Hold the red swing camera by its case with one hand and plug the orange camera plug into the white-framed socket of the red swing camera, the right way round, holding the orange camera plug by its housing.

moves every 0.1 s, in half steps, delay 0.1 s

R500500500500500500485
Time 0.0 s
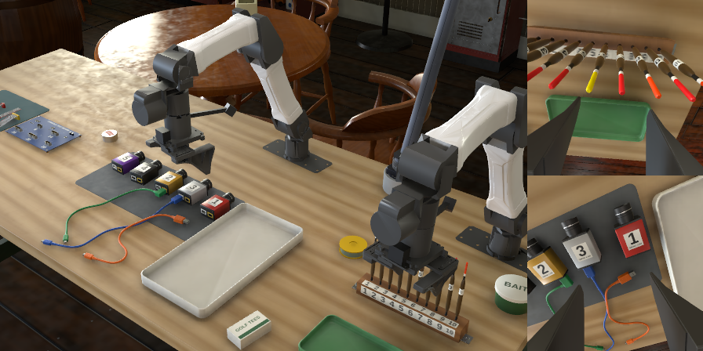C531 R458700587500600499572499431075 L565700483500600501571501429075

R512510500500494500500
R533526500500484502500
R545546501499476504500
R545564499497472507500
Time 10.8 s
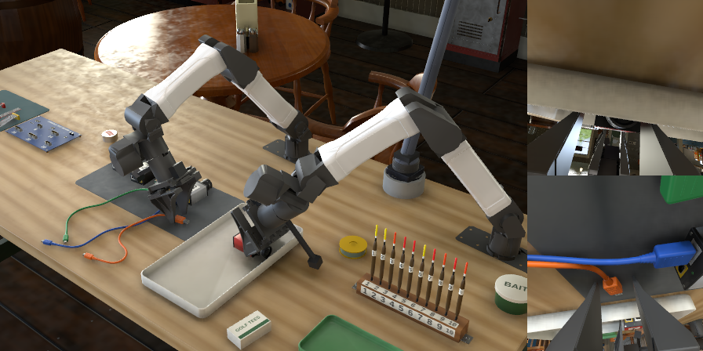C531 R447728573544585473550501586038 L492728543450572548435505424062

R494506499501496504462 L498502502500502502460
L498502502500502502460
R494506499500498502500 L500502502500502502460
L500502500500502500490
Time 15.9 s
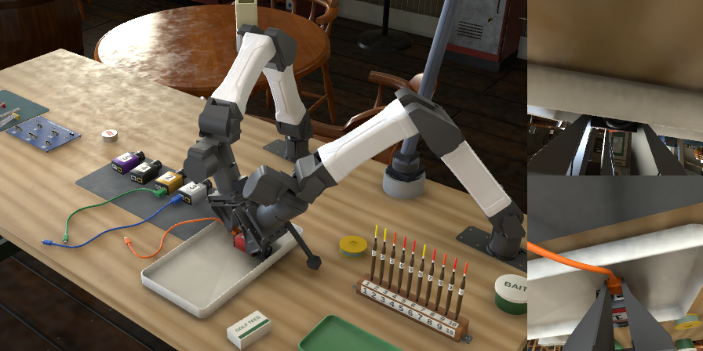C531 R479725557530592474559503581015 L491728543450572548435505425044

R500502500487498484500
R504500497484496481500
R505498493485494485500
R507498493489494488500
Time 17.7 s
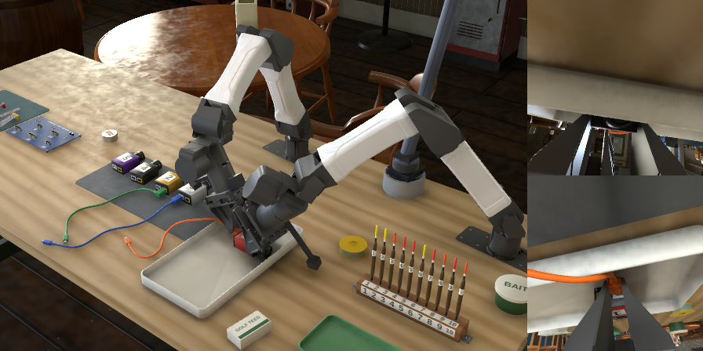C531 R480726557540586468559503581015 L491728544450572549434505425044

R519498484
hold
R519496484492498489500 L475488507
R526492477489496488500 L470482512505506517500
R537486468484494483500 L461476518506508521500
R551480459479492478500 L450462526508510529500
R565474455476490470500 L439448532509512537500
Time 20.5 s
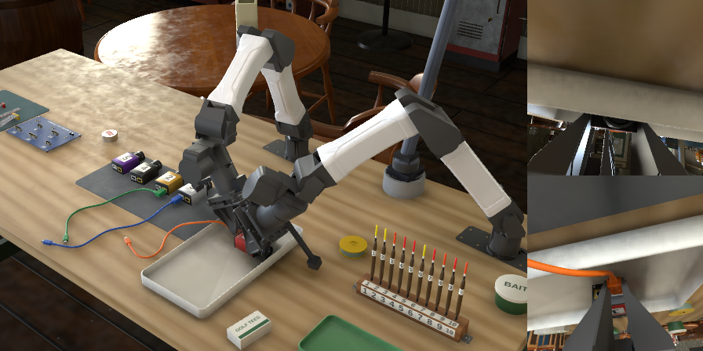C531 R481726555539586468558503581015 L492728543451572549434506425044

L499504504500500502500
R506498499 L498504500
hold
R504498499500502498513 L498504500500500500512
hold
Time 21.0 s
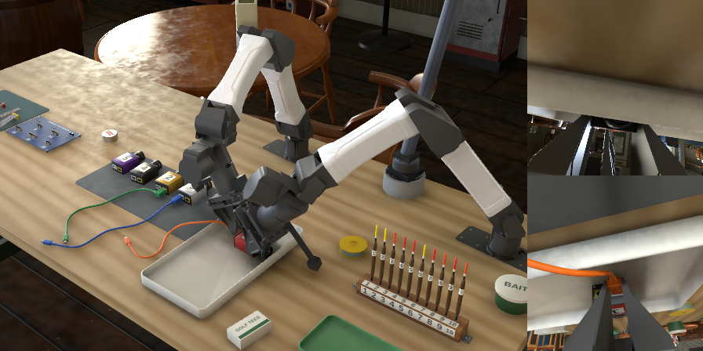C531 R482726555540586468558503582015 L492728543451572549434506425046

hold
R504498499
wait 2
R502496500 L500500498
R497482505 L505486493
R491464508 L511468486
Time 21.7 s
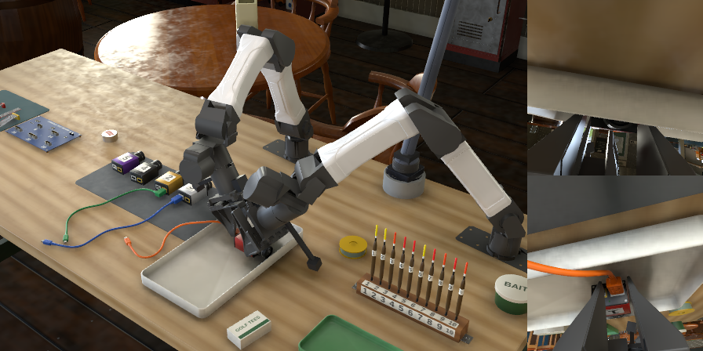C531 R482726555540586468558503581028 L491728543451572549434506425056

R482436514 L519442480
R473416519 L527418472
R471402528 L534406467500502500500
R476400535 L543408467
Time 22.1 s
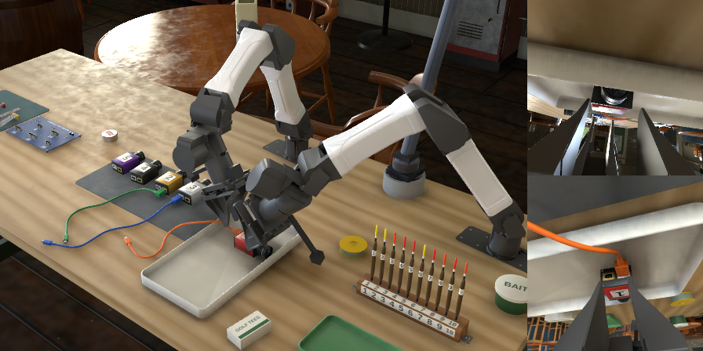C531 R476715555537586465560507580028 L493718539448571547435503424056

R487412539 L546422473
R498430541 L545440481
R507454535 L537462491
hold
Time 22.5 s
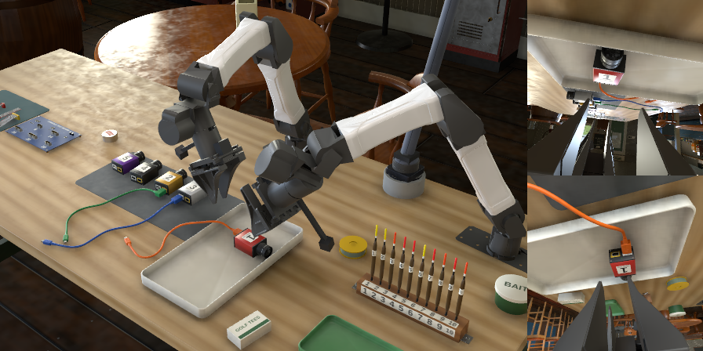C531 R472704559538586466560506580028 L497708534448571547435503424056

hold
hold
hold
hold
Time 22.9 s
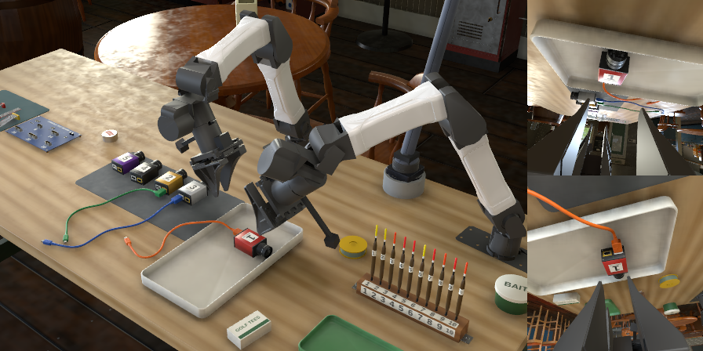C531 R473703561539586468559503581028 L499707534450572548435505424056

hold
hold
hold
hold
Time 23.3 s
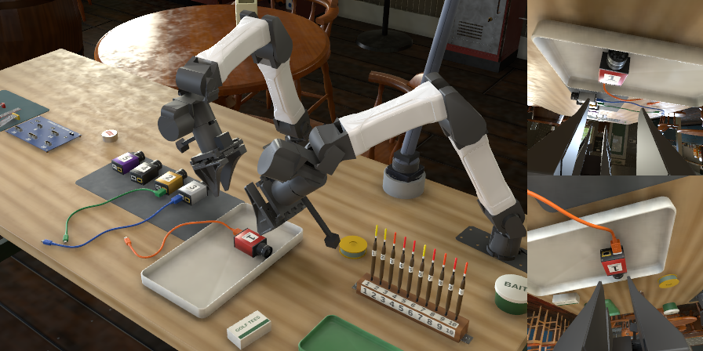C531 R474703561540586468559503581028 L499707534450572548435505424056

hold
hold
hold
hold
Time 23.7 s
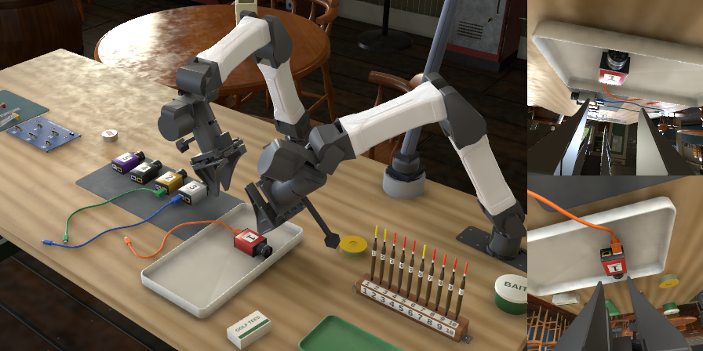C531 R474703561540586468559503581028 L499707534450572548435505424056

done
